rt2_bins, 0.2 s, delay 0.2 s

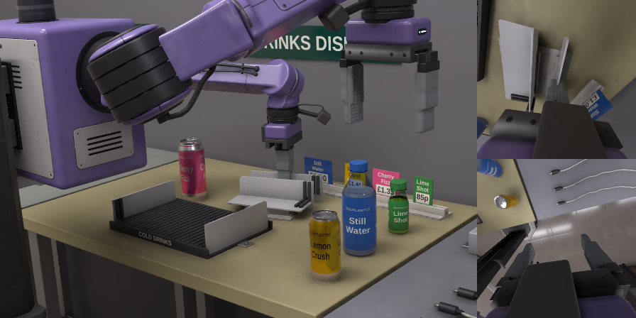R 186 -595 304, 0 0 -100, 0 -100 0, 94. L 548 -89 55, 0 0 -100, 94 34 0, 2. Base. Camera -572 -1102 494, 67 70 -25, 71 -70 -6

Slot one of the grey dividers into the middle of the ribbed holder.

0 128 128 128 128 128 128 0 128 128 150 127 128 148 255 128 128 128
